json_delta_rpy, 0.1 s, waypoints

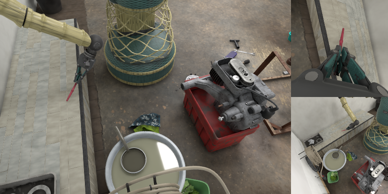R 396 -447 334, 31 -59 -75, -47 -78 41, 6. Camera 1211 -259 1193, -57 14 -81, 24 97 0

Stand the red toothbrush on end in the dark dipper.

{"arm": {"position": {"x": 61.8, "y": 25.9, "z": 9.9}, "rotation": {"roll": -2.9, "pitch": 11.9, "yaw": 12.6}, "grip": 0.00}}
